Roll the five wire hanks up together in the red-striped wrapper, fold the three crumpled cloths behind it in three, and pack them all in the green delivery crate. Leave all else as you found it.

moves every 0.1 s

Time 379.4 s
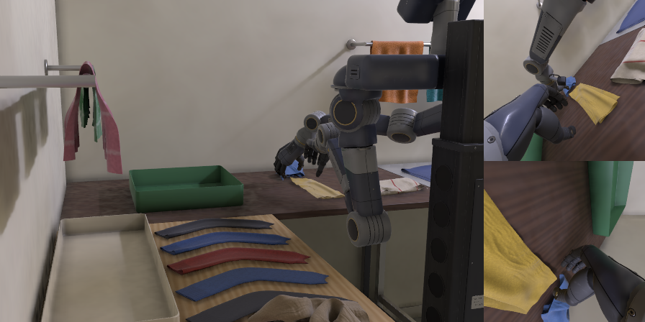C511 R548604742513572568409536479045t515516624i521577625m504577625r487578622l472579609e630552677 L563586680485588545493544411045t515483625i521423626m504423626r488422622l472421609e581606582

R505481497492508510500 L487494505497495497500
R510484498492508510500 L487494505498494497500
R514487498492508509500 L487495506499494498500
R518488498491509509500 L487497506499494498500
R521489498491509509500e526509511 L486497506499493497500
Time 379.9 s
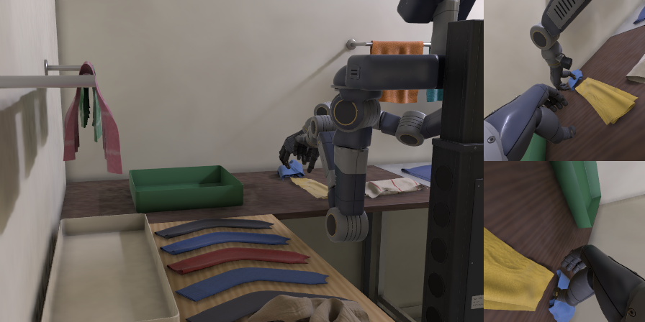C511 R551596740509584554402517489045t515516624i521577625m504577625r487578622l472579609e641556682 L555584683486591539504540409045t515483625i521423626m504423626r488422622l472421609e569607592

R521489499492509509500 L486496506499493497500
R521490499492509509500 L487496506499494498500
R521489499492509509500 L487497506499494498500
R522489498491508509500 L486497506499493498500
R521490498491508509500 L487497506498493498500
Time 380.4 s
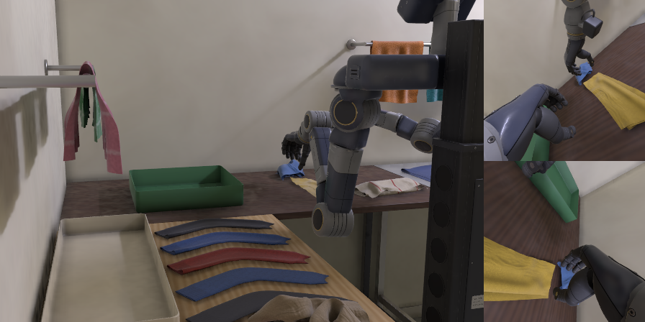C511 R562590739501592539400499505045t515516624i521577625m504577625r487578622l472579609e655562685 L547583687486592535517538409045t515483625i521423626m504423626r488422622l472421609e561606599

R521490499492509508500 L487497506498494498500
R521490499492509508500 L486496506499494498500
R521490498492509509500 L486496506499493497500
R521491498491509509500 L487497506499493497500
R522490499491508509500 L488497505499494498500
